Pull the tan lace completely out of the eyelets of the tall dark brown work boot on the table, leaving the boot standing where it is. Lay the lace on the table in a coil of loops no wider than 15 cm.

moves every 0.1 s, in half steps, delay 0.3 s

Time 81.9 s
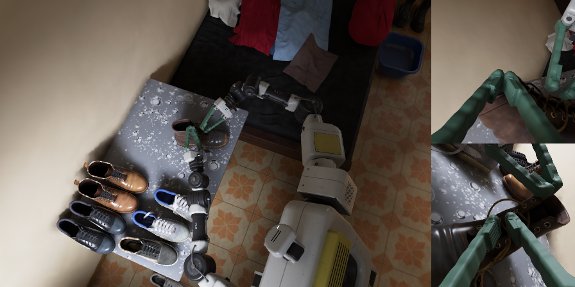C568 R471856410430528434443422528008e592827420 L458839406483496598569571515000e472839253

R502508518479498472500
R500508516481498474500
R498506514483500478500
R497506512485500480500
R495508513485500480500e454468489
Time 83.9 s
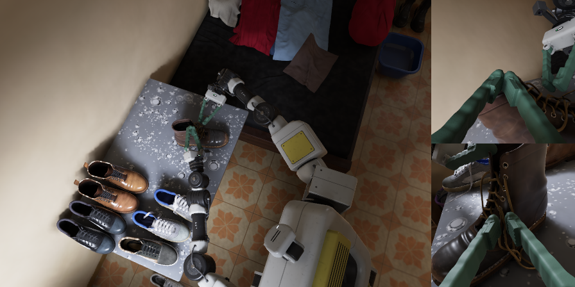C568 R469862422451527417414503551008e545818409 L458839407483496598569571515000e472839253

R489508489
R486508486e509494505
R488506487e515492508
R493504493
hold
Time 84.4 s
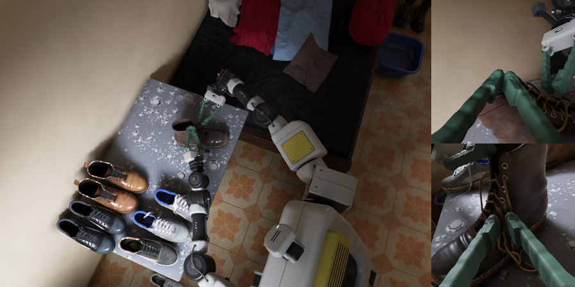C568 R468862421451527417414503551008e545817408 L458839407483496598569571515000e472839253

hold
R496504498500500500492
hold
hold
hold
hold
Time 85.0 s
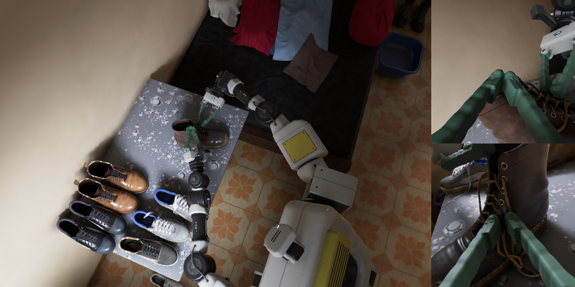C568 R467863419451528417414503552007e547816409 L458839406483496598569571515000e472839253

hold
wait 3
R498500500
hold
hold
hold
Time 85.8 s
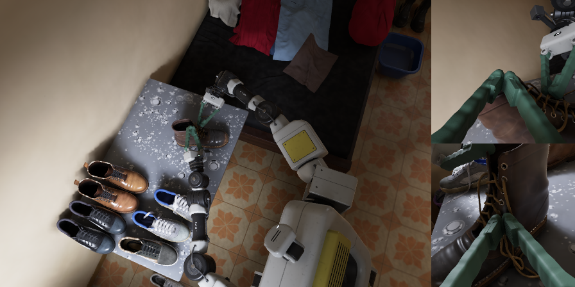C568 R466863419451528417414503552000e547816409 L458839407483496598569571515000e472839254

hold
R506496513e506500503
R516490528e511502505
R520488536e513504506
R523492538e517508508
R533500542500502500500e532508514
R546506549502506500500e543506519
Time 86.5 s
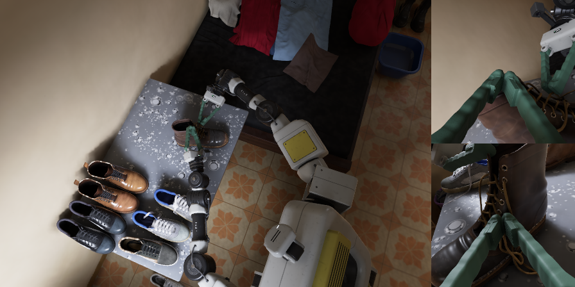C568 R468861421451527417414503551000e548816410 L458839407483496598569571515000e472839254

R553510552502508500500e545508519
R553510552502508500500e538512514
R555512552502508500500e534518512
R555512552502508502500e519530506
R552512548502506502500e510540499
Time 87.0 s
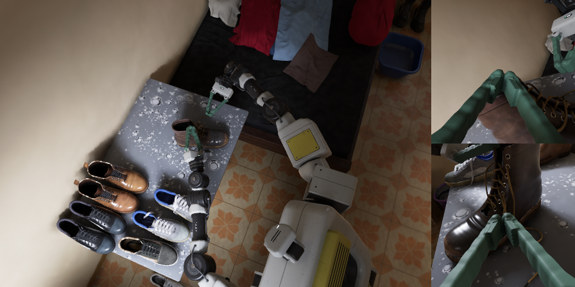C568 R478861433449529419416502554000e556818414 L458839407483496598569571515000e472839253

R536510532502504500500e514530500
R516506514500502500500e512512501 L494518497
Re504500500
hold
hold
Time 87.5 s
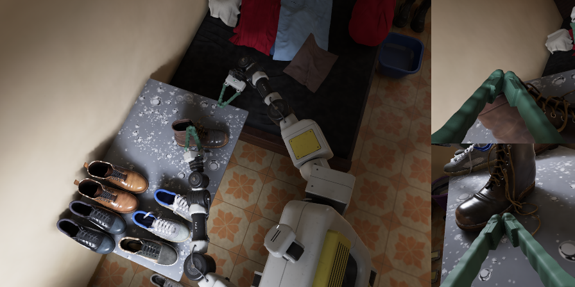C568 R492864445444531423419501559000e562825415 L458839407483496598569571515000e472839254

R494500497504500498500
R497508490507502495500e561444525
R504516483509502493500e565436520
R504520483511502491500 L494520497
R500520484511502491500
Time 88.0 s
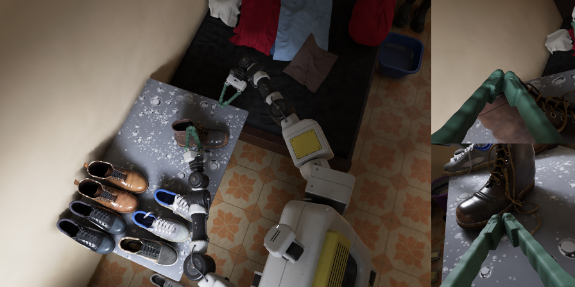C568 R492864445444531423419501559000e565823416 L458839407483496599569571515000e472839253

R501522478515502488500
R503526471518504486500
R502528466520504483500
R501532462522504481500e524440497
R501534460526504479500e518452496
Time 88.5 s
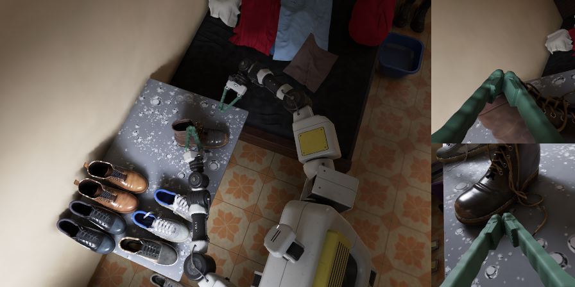C568 R493868440445543428421501561000e579809420 L458839407483496598569571515000e472839253

R503536459526502479500e518460498
R499530462522502481500e514474498
R492522471513502488500e506494499
R485512478e498504498 L494518499
R487512479e498510500
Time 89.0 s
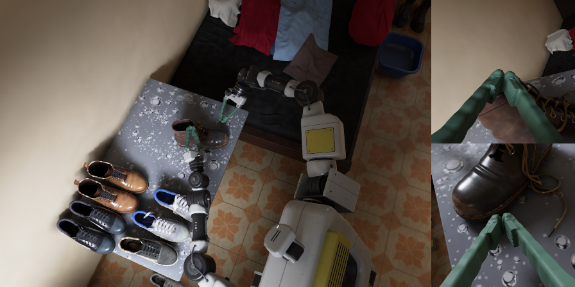C568 R494876429451565442423500564000e587795420 L458839407483496598569571515000e472840253

R489506479e504512502
R498504482e510510503
R504502483e516510502
R506502481e518510502
R508504481e518508502
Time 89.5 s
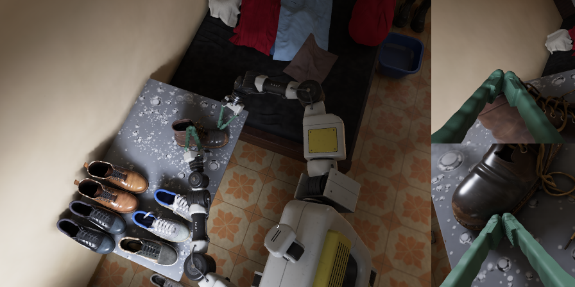C568 R492880422454571446424500565000e588796420 L458839407483496599569571515000e472839253

R506504481e516510500
R506506479e516514500
R506508479
R504508481
R501508488
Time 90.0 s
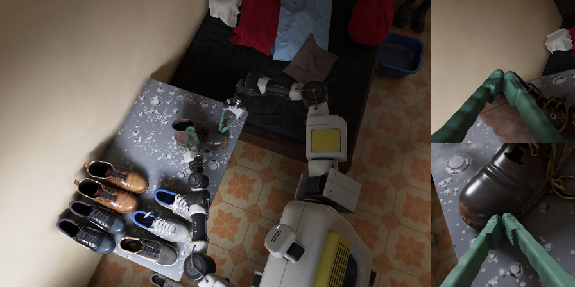C568 R493879418454571446424500565000e593798421 L458839406483496598569571515000e472839253

hold
hold
hold
hold
hold
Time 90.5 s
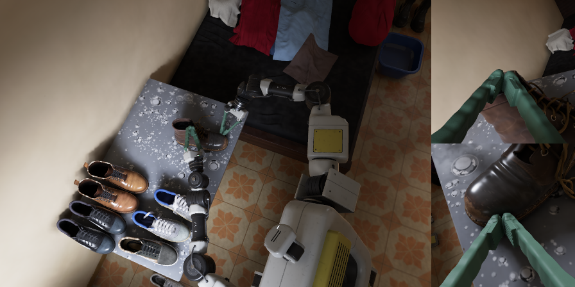C568 R495879414454570446424500565000e596800421 L458838406483496598569571515000e472839253

hold
hold
hold
hold
hold
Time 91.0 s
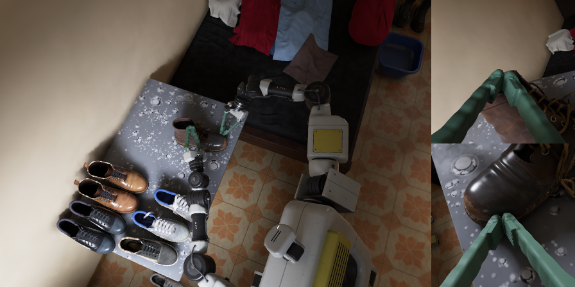C568 R495879414454571446424500565000e596800421 L458838406483496598569571515000e472839253

hold
hold
hold
hold
hold
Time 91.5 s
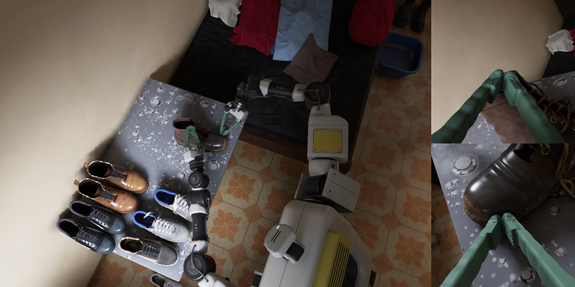C568 R495880414454571446424500565000e596800421 L458837407483495598569571515000e472839254

hold
hold
hold
hold
hold
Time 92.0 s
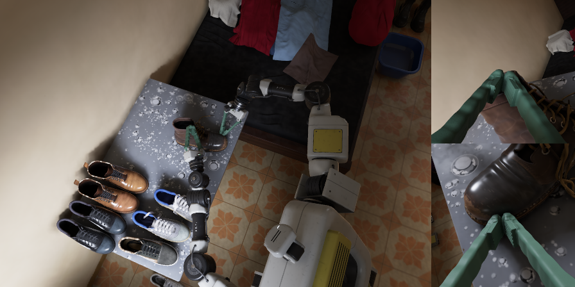C568 R495879414454571446424500565000e596800421 L458837407483495598569571515000e472839254

hold
L492532497494498499500
hold
hold
hold
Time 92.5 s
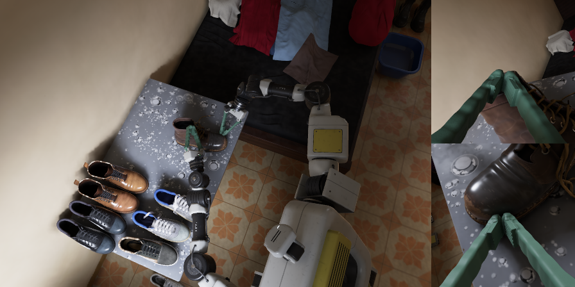C568 R495879414454571446424500565000e596800421 L458838407483495598569571515000e472839254

hold
hold
hold
hold
hold
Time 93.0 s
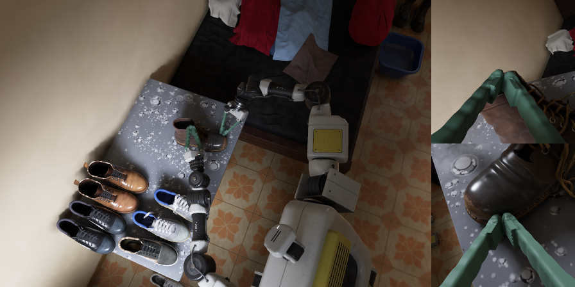C568 R495879414454571446424500565000e596800421 L459838407483496598569571515000e472839254

hold
R504488518509492505500
R508476533517486508510e500498500
R498476534524484511507e498500500
R483488526526482511508e486496500
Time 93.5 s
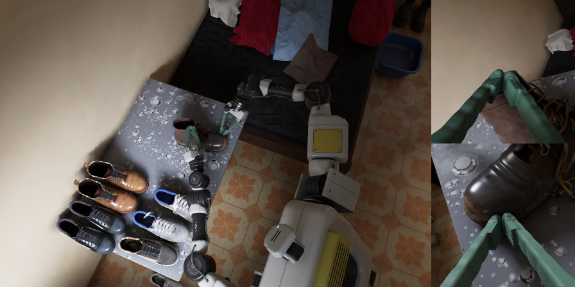C568 R495879415454571446423499564000e596800421 L458838407483496598569571515000e472839254

R468494520526482513500e480498502
R463498515528480513505e478500503
R461500513528480515500e482500498
R459500513528480513500e478500501
R459500513528482513500e482500500 Le498508496
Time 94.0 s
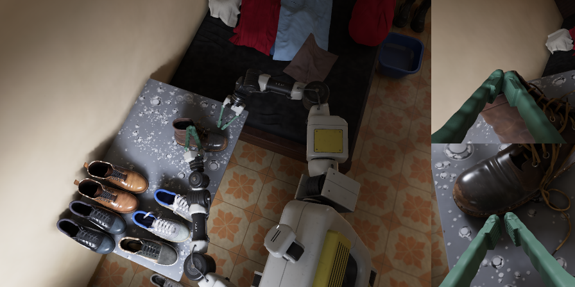C568 R492874422453576455416477548008e594799421 L458838407483496598569571515000e472839254

R457498513528482515504e486496498
R457496513528480517500
R463504513528482513500
R461504511524484511500
R466510506519488510500
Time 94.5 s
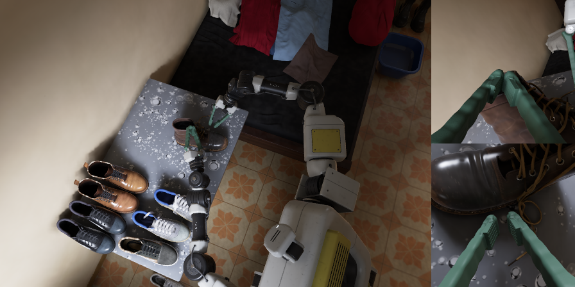C568 R481873425450580467413456523013e588798421 L458839407483496598569571515000e472839253

R474520499511494507500
R477526495
R479528494500500500500
R481526494
R492518497
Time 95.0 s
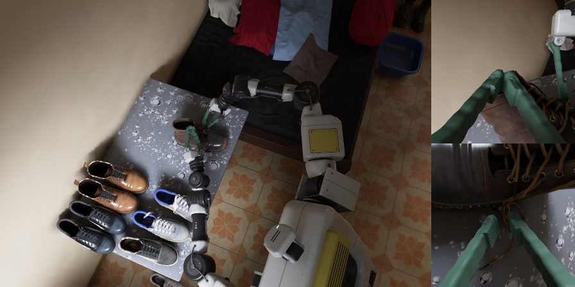C568 R473876426447581475416446505013e584798420 L458839407483496598569571515000e472839253

hold
hold
hold
R498502500500500500487
hold
